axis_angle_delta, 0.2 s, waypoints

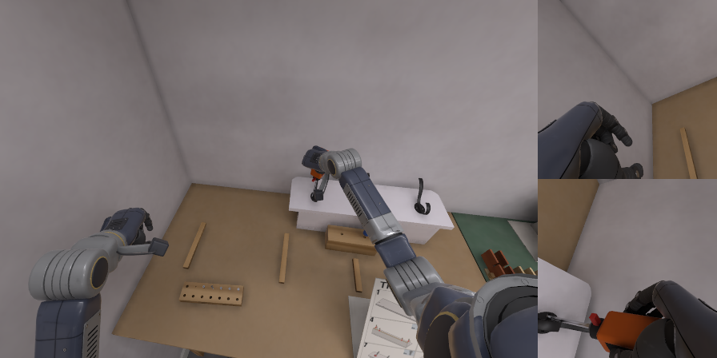R 668 -309 1151, 42 -49 -76, 75 66 -2, 36, tips 15 20 124, 20 71 125, 4 71 126, -13 69 122, -27 67 109. L 459 212 1216, 26 0 -97, -97 0 -26, 13, tips 15 -27 124, 15 -67 126, 6 -43 74, -10 -41 66, -22 -39 60. Base. Camera 113 -17 1708, 69 -14 -71, -20 -98 0

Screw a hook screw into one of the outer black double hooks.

right position: 0.1 0.1 0.0; rotation: -0.99 0.02 0.12 0.1; gripper: 2.1; thumb: 0.1 3.9 -1.4; index: 0.0 -2.2 -0.7; middle: 0.0 -1.1 -0.3; ring: 0.1 -0.6 -0.2; little: 0.0 0.0 0.0
left position: 0.0 0.0 0.0; gripper: 1.4; thumb: 0.0 0.0 0.0; index: 0.0 0.0 0.0; middle: 0.0 0.0 0.0; ring: 0.0 0.0 0.0; little: 0.0 0.0 0.0
base: 0.0 0.0 0.0
